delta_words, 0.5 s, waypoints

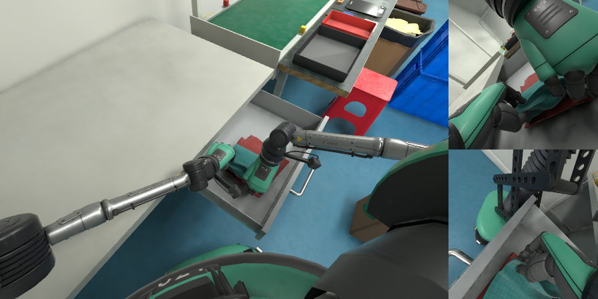R 136 614 256, 8 97 22, -52 23 -82, 2, tips 14 35 125, 21 52 126, 4 52 126, -13 49 123, -28 49 109. L 30 613 338, 9 97 24, -52 25 -82, 0, tips 18 -42 123, 23 -57 126, 4 -53 124, -13 -49 121, -28 -51 109. Base. Head -20 52. Camera 1306, 3 84 54, 100 -3 0

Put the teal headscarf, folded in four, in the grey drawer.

R left 9 near 13 tipnear 4 tipleft 2 close 2t506536483i499480491m501489494r501498499l500500500 L left 10 down 2 near 13 tipnear 4 tipleft 3t502474487i497520492m501507496r500500500l500500500 B500500500
